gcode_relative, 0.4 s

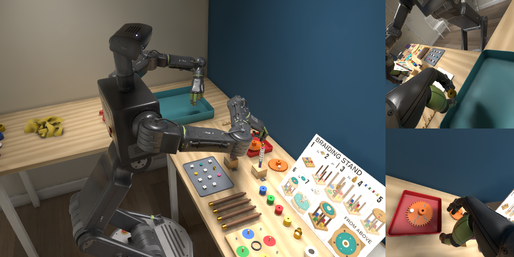R 591 -66 110, 0 1 -100, 87 -49 -1, 58, tips 14 10 124, 24 83 125, 6 83 125, -10 40 66, -21 39 60. L 468 352 130, -2 0 -100, 54 84 -1, 17, tips 15 -28 124, 23 -60 125, 7 -61 125, -10 -43 56, -22 -41 51. Base. Camera -183 -1013 983, 35 75 -57, 90 -43 -1

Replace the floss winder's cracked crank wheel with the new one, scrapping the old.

T1 G91 G1 X47.4 Y-89.1 Z-11.9 A0.2 B0.0 C-20.4 S57.3
T2 G91 G1 X0.0 Y0.0 Z0.0 A0.0 B0.0 C0.0 S1.7
T2 M100 (index) 0.3 -1.0 1.0
